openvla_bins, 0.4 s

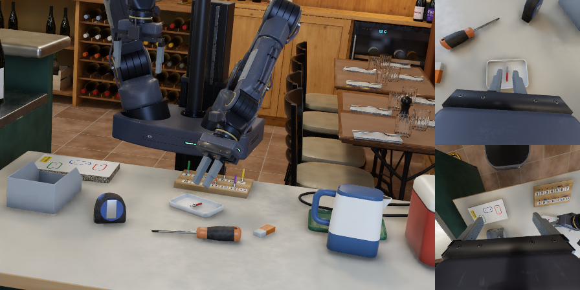R -218 -217 1989, -9 95 28, 96 16 -24, 110. L -38 91 1823, -45 85 -26, -76 -22 61, 22. Camera 1474, 9 -96 -28

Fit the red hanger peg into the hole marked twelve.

128 128 128 128 128 128 255 125 142 131 130 122 130 52
